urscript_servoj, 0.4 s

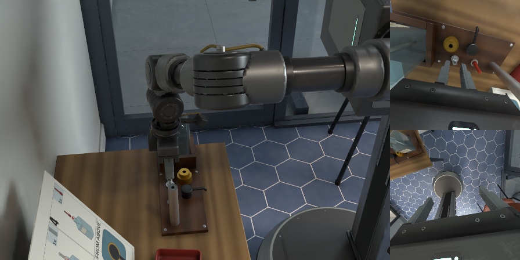R joints 135 36 -87 139 -79 46 -161, 328 -205 393, 0 0 -100, 0 -100 0, 110. L joints 96 13 -119 87 -63 8 -12, 554 134 72, 0 0 -100, -6 100 0, 25. Torso joints 705. Base. Camera 513 1070 964, -2 -77 -63, -100 4 -2
servoj([2.3614, 0.6249, -1.5098, 2.4195, -1.3779, 0.8080, -2.8131]) # right
rq_move(0) # right
servoj([1.6842, 0.2273, -2.0726, 1.5192, -1.0966, 0.1349, -0.2159]) # left
rq_move(198) # left
set_torso([0.705])
set_base([0.000, 0.000, 0.0000])

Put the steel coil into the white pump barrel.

servoj([2.3548, 0.6239, -1.5100, 2.4275, -1.3725, 0.7997, -2.8033]) # right
servoj([1.6490, 0.2096, -2.1098, 1.4899, -1.0549, 0.1138, -0.2184]) # left
rq_move(235) # left
set_torso([0.708])
set_base([0.000, 0.000, -0.0002])
